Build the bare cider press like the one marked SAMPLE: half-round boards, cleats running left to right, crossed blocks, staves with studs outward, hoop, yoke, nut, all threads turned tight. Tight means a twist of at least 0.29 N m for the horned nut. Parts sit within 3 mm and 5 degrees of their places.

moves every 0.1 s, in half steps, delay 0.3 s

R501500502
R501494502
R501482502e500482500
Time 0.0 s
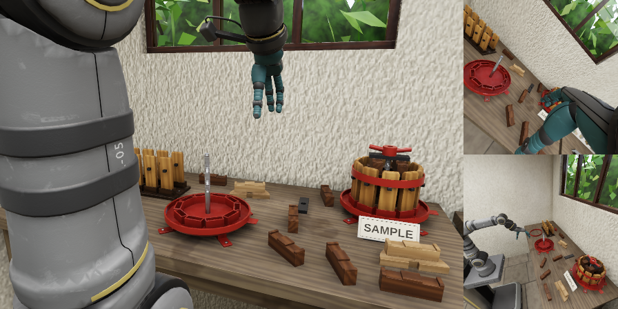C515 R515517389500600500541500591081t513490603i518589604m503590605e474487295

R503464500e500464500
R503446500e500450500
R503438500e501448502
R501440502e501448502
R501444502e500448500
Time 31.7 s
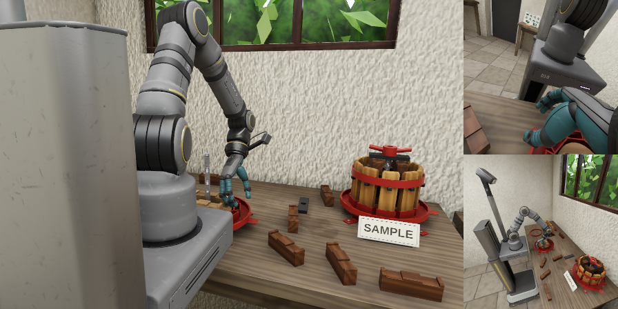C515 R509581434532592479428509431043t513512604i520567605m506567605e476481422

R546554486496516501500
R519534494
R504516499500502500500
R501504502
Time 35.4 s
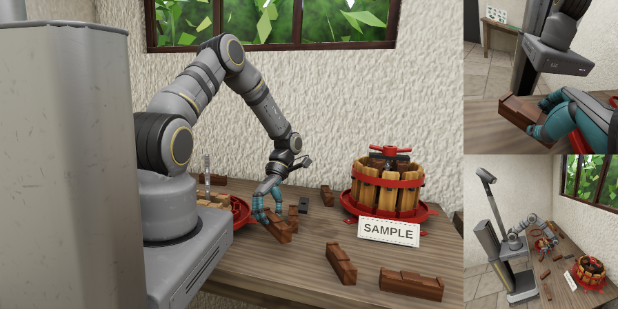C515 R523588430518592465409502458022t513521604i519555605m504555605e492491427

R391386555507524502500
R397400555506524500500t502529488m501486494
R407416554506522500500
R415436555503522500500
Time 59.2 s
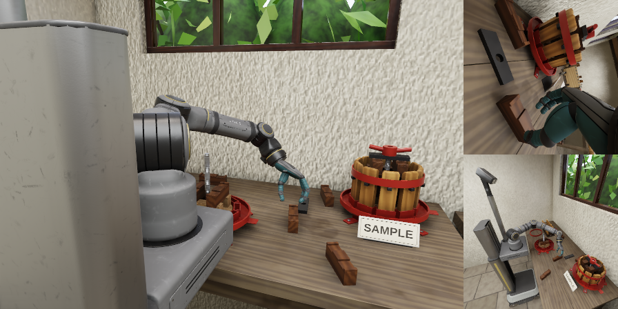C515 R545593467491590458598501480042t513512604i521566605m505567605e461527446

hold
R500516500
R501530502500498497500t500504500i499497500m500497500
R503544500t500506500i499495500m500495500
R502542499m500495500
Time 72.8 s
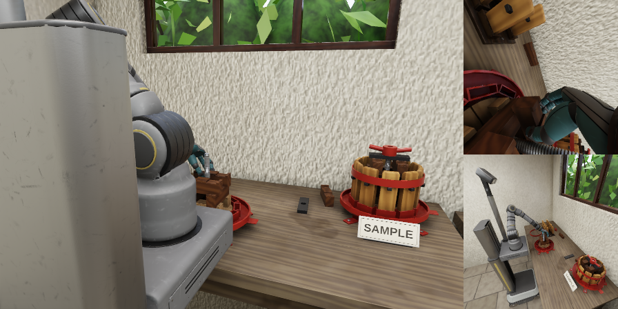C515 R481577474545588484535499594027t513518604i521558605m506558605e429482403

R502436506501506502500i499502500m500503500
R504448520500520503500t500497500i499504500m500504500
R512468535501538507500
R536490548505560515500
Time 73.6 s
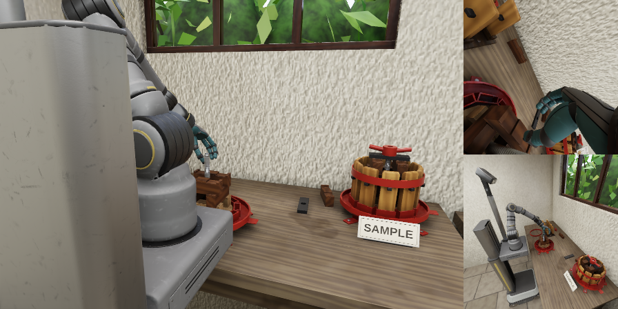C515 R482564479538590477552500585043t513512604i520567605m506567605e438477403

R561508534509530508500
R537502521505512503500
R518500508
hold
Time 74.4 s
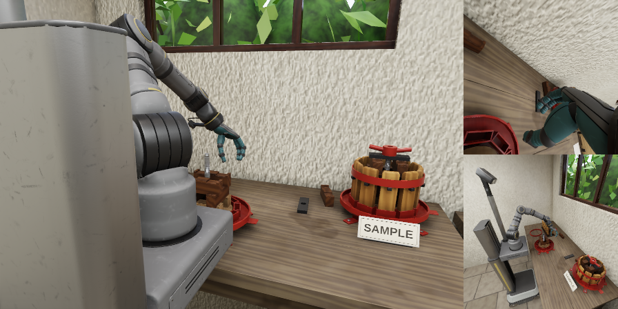C515 R500568490513596473586503551044t513511604i520567605m506567605e444486423

R506500500 B516472500
B521462500
B526453500
B530447500
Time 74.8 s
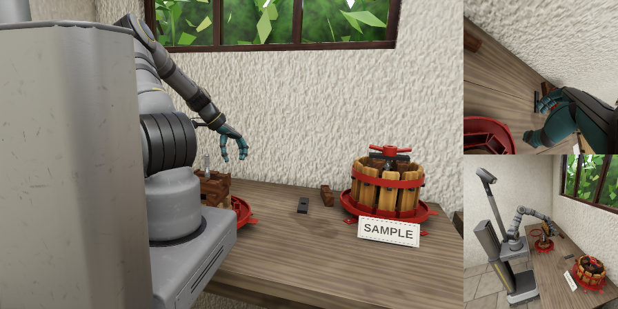C515 R504567490513595473586502551044t513511604i520567605m506567605e447486423

B533442500
B533440500
B533441500
B531445500
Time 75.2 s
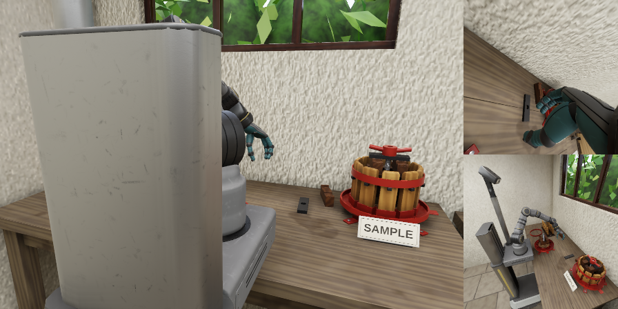C515 R523568493513596473586502551044t513511604i520567605m506567605e468486426

B528450500
B523457500
B518467500
B512479500
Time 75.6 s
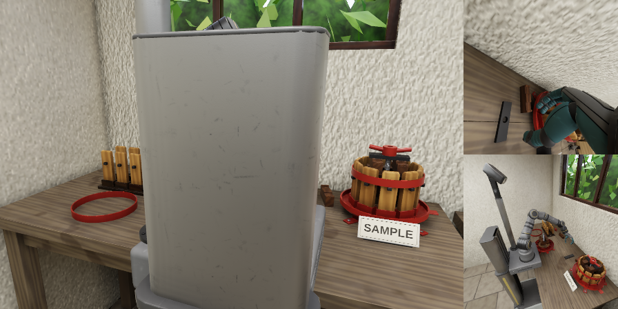C515 R553568498513596473586503551044t513511604i520567605m506567605e495486430

B506490500
hold
hold
hold
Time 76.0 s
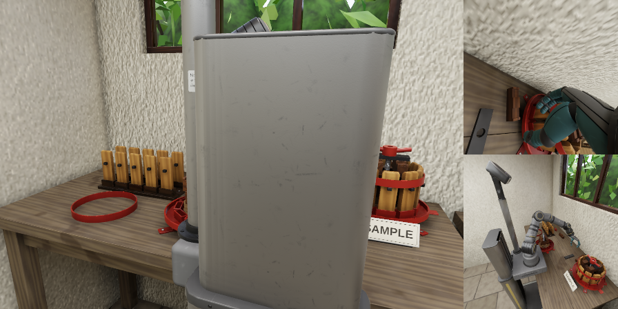C515 R567568499513596473586503551044t513511604i520567605m506567605e511486432

hold
hold
R515514508501504502500
R528528520503512503500
R547548533507528505500
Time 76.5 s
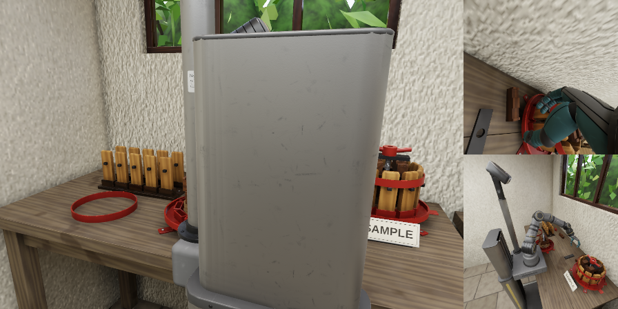C515 R567568500513596473586502551044t513511604i520567605m506567605e511486432

R559560541512546508500
R569576546516564510500
R573584548520576511500
R566588543521574509500
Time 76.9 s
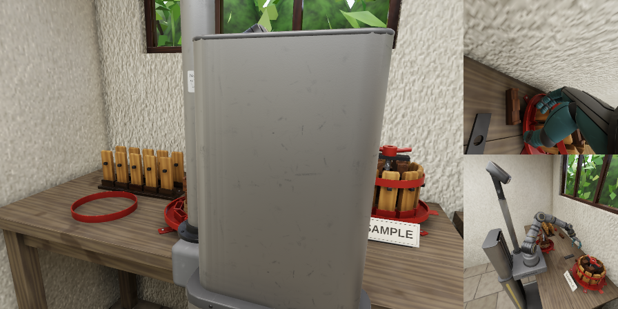C515 R570572502510596474589503545044t513511604i520567605m506567605e513490437

R555584537521562506500
R535572522514540501500
R519558513508522501500
R507534505
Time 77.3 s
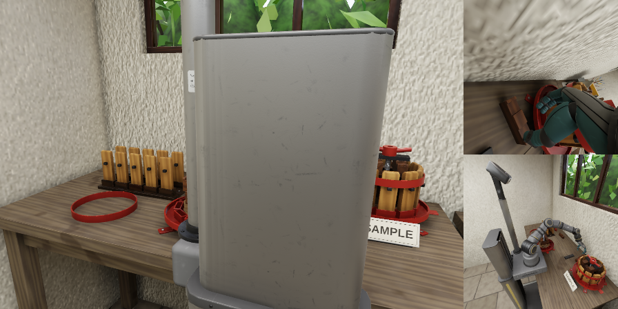C515 R580584510497598481599505511044t513511604i520567605m506567605e524507451

R503516500
hold
hold
hold
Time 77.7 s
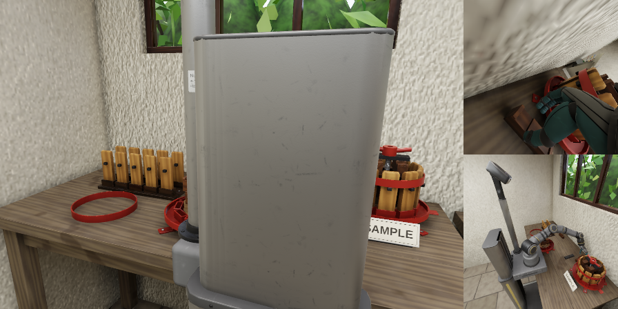C515 R586597514492599490599507487044t513511604i520567605m506567605e530518455

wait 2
R501512502500502500500
R501528502t500504500i500498500m499497500
R502542499t500506500i500495500m499495500
R502542499m500495500
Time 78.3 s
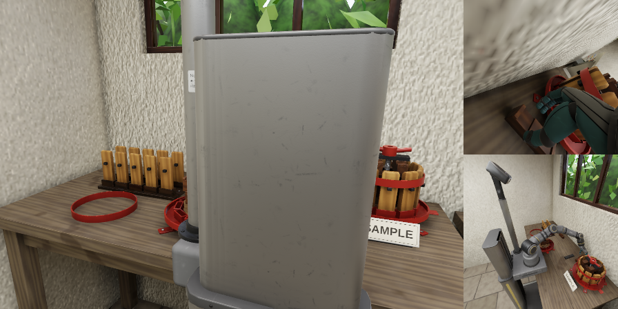C515 R586597514492599490599507487044t513511604i520567605m506567605e530518455

R502528499501500502500t500505500i500496500m500495500
Rt500504500i500496500m500495500
Rt500504500i500496500m500495500
Rt500504500i500496500m500495500
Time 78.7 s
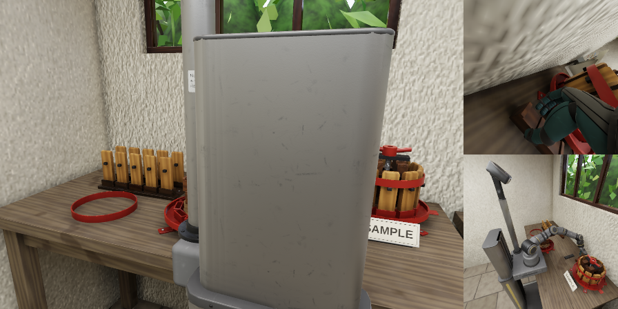C515 R586603514492599490599507486035t513516604i520564605m505563605e531522456

R500500500t500504500i500496500m500495500
Rt499499500m500499500
Ri500496501
Rt500512497i500497499m500494497
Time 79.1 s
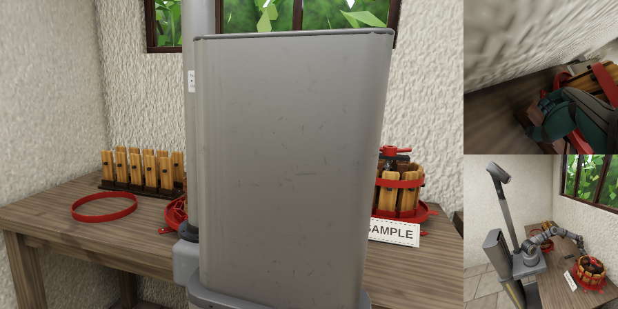C515 R586605514491599491599507487027t513519605i520559605m505558606e531523456

R502500499t502525493i499492498m500489496
R502496499t504533487i499488495m499485493
R497480497m499485494
R489460494i498486495m499484493
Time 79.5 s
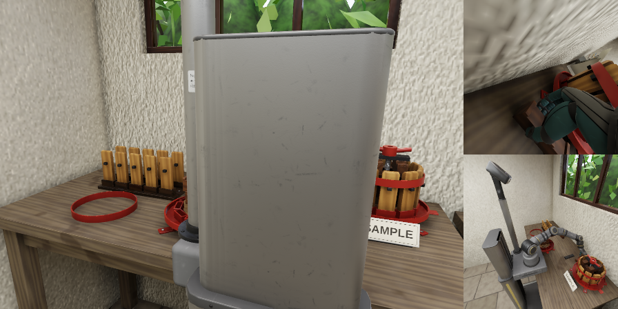C515 R586605514491599491599507487026t513518605i520556606m505557605e531523456

R462442480500502500500t503529488
R433432463500506500500m499483493
R400430446500508500500
R381428436499510498500
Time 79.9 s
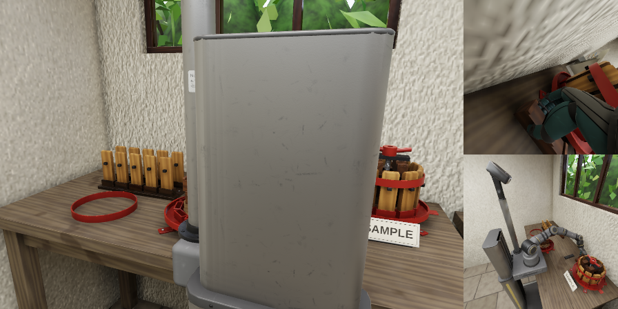C515 R585602514491599491599507487022t513522604i520557605m505557605e530521455

R369432431497510500500
R365432429497510500500
R366436428498510501500
R366436428498510501500
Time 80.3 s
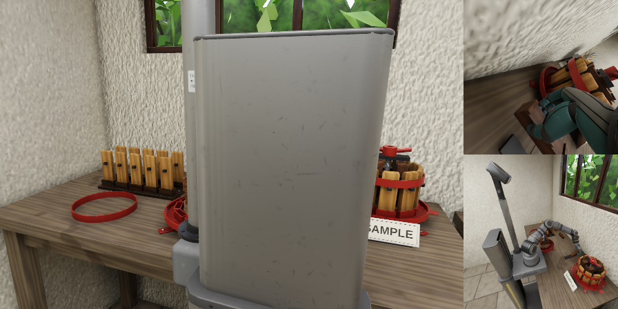C515 R571591506491599492598507483022t513522604i519557605m505556605e517507449

R365438429498510501500
R363438428497512500500e454454413
R363440428497512500500e461460415
R362442429497512500500
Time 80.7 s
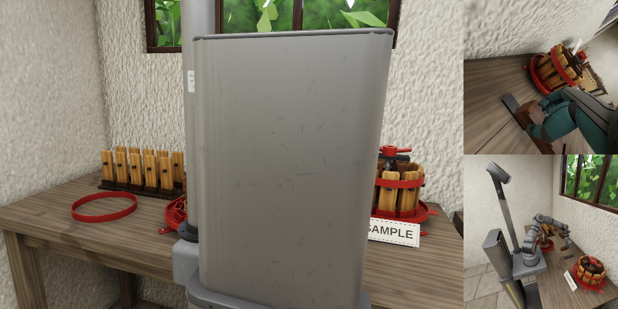C515 R547579494491599492597507477022t514522604i519557605m505556605e504494435

R360446430498510501500
R362452432498510501500
R370462435498510501500
R382476443500510500500
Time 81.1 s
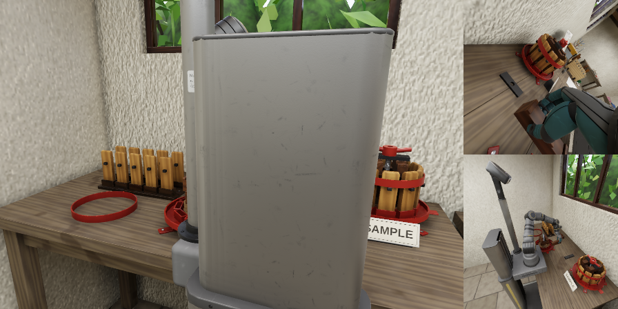C515 R523569482490599492595507471022t514522604i519557605m505556605e497486420

R411496461
R442514479
R472516492
hold
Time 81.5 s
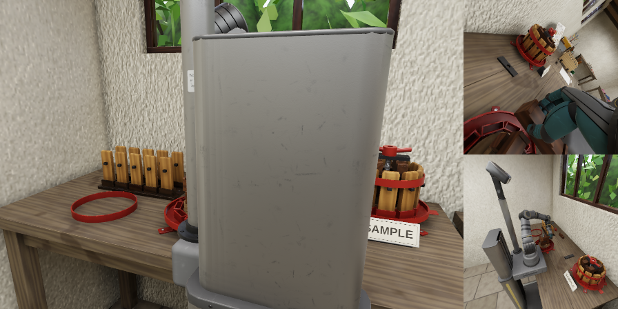C515 R500562471490599493594507466022t514522604i519557605m505556605e494483410

hold
Rt501529488
hold
R503500500498500501500
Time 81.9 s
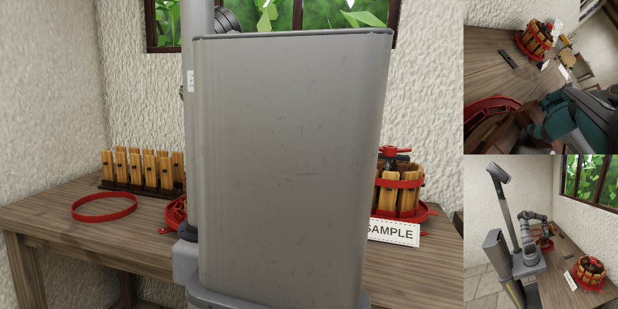C515 R492565468490599493593507464022t514522604i519557605m505556605e492484409

R501502502496496501500
R501502504492492499500
R500504506490490501500
R501504504490490501500
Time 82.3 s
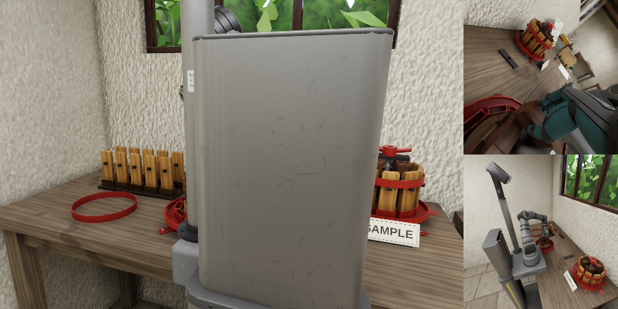C515 R492565468490599493593507464022t513522604i519557605m505556605e492484409

R501502502
R501500502497496500500
hold
hold
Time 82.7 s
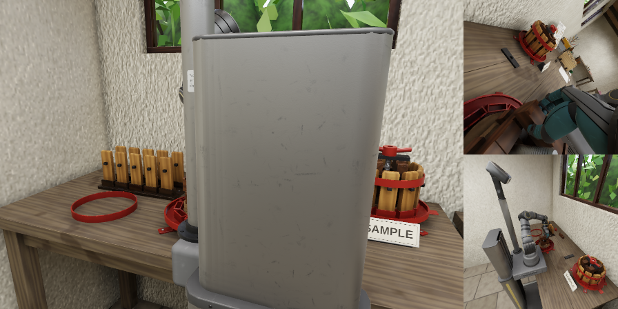C515 R492565468490599488595506468022t513522604i519557605m505556605e491486411

hold
R503500500500502500500
R503504500499502498500
R503510500
R503516500
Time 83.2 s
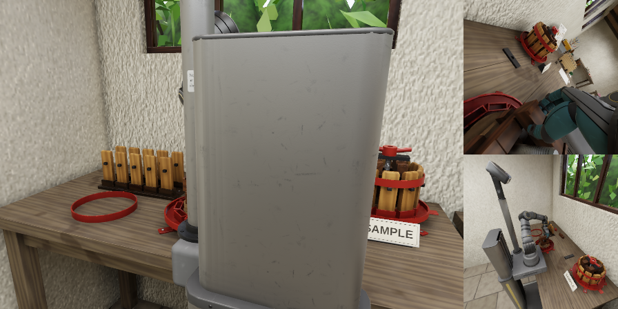C515 R492566468490599486595505470022t513522604i519557605m505556605e491486411

R503514500500502500500
hold
hold
hold
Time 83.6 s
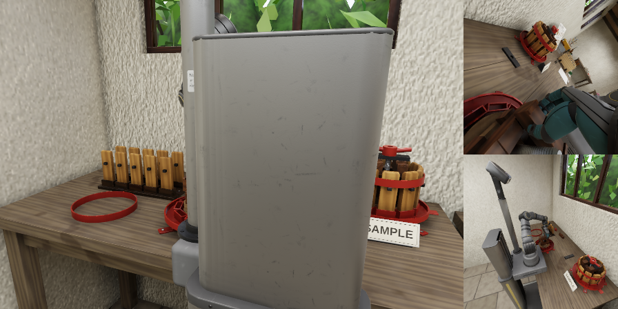C515 R492567468491599486595504469022t513522604i519557605m505556605e490487412

Rt501515496i500492498m500491497
R503498500t501500500i500499500m500499500
Rt500499500i500501500m500501500
Rt500499500i500502500m500502500
Rt500499500i500503500m500502500
R502494499t500498500i500503500m500503500
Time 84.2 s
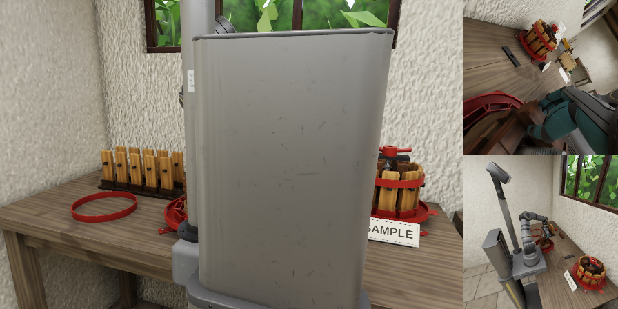C515 R492568468491599486595504469024t513521604i520557605m505557606e490487412

R502478499t500493499i500506500m500506499
R503458500t500497500i500503500m500503499
R505440503t500493500i500507500m500506500
R515434505t500496500i500504500
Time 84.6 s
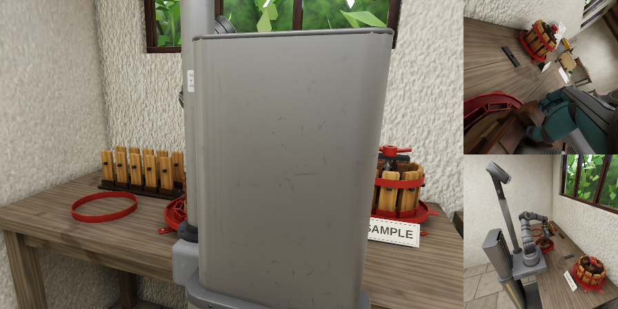C515 R492568468491599486595504469029t513519605i519560605m505560606e490487412

R543446510i500503500
R575464517
R613486524
R638498531e530486519
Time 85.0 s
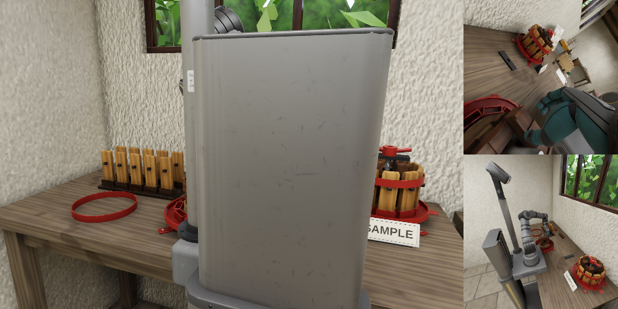C515 R493558469491599486595504469042t513512604i519567605m505566606e493484410

R654508534e529492528
R659510534e527498535
R662512534
R659512534
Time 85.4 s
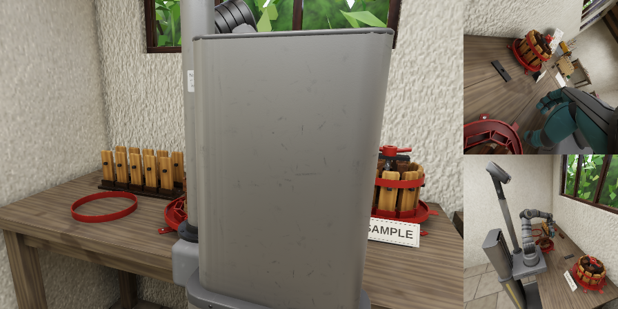C515 R509555472491599486595505469043t513512604i519567605m505567606e499480412

R652512532
R637510530
R607506523
R577504515
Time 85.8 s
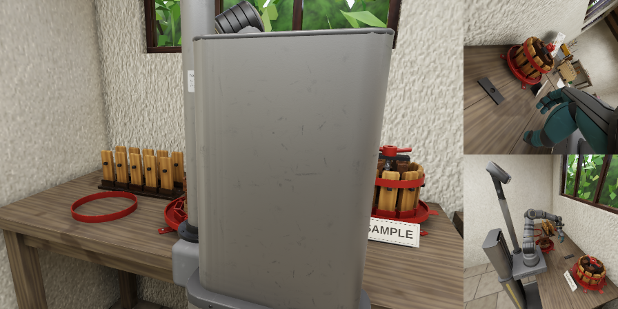C515 R540557479490598485595505468043t513512604i519567605m505567606e504480419

R542502509
R520500504
hold
hold
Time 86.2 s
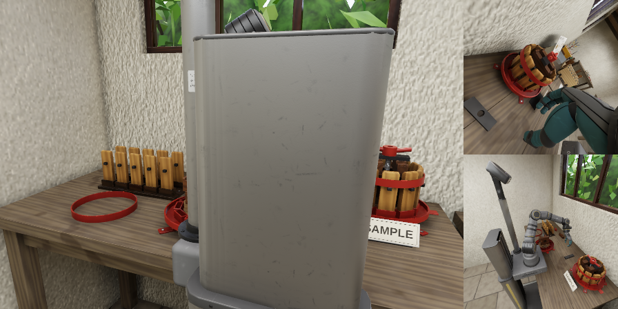C515 R557559482491598485595504468043t513512604i519567605m505567606e509482427

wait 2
B500501500
B497507500
B492520500
B487534500
B483546500
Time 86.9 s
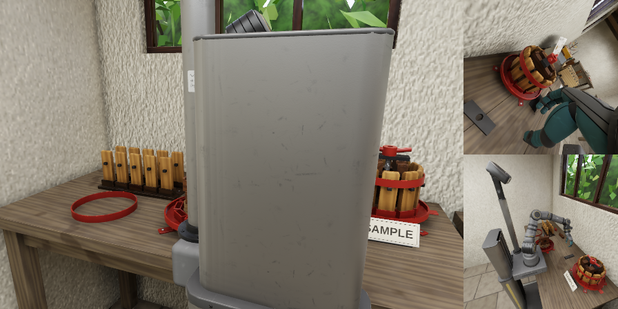C515 R559559483491599486595504469043t513512604i519567605m505567606e509483428

B480554500
B478558500
B478558500
B480553500
